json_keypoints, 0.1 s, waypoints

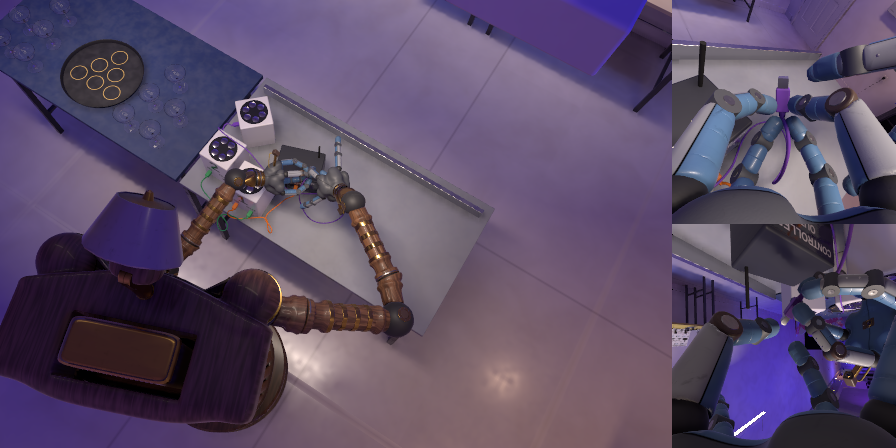R 698 -304 1066, 60 53 -60, -10 79 60, 23, tips 0 -21 178, 144 0 159, 0 21 179, -143 0 161. L 695 -263 1008, 38 -87 -31, -11 -38 92, 15, tips 0 20 177, 22 -3 177, 0 -15 175, -15 -1 175. Base. Camera -185 -446 2877, 36 2 -93, 19 -98 5
{"right": {"points": [625.3, -367.7, 1137.1, 700.0, -321.1, 1052.8, 695.7, -287.2, 1078.6], "thumb": [0.0, -21.2, 178.4], "index": [144.3, -0.2, 158.8], "middle": [0.1, 21.2, 178.6], "ring": [-142.6, 0.0, 160.7]}, "left": {"points": [649.6, -158.1, 1045.9, 693.2, -269.3, 1024.7, 697.2, -255.9, 992.2], "thumb": [0.0, 19.7, 177.5], "index": [21.6, -3.0, 177.3], "middle": [-0.3, -15.3, 175.0], "ring": [-15.2, -0.7, 175.1]}, "base": [0.0, 0.0, 0.000]}

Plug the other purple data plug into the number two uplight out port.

{"right": {"points": [623.4, -369.9, 1139.7, 698.1, -324.0, 1054.9, 693.7, -289.5, 1080.9], "thumb": [0.0, -20.7, 178.1], "index": [145.0, -0.2, 158.2], "middle": [-0.1, 20.2, 177.9], "ring": [-145.9, 0.0, 157.5]}, "left": {"points": [649.7, -158.0, 1045.6, 694.1, -266.5, 1017.8, 696.5, -258.6, 998.6], "thumb": [0.0, 15.9, 175.1], "index": [14.3, -0.4, 174.0], "middle": [0.1, -14.3, 174.8], "ring": [-13.7, -0.3, 174.6]}, "base": [-0.3, 0.1, 0.000]}
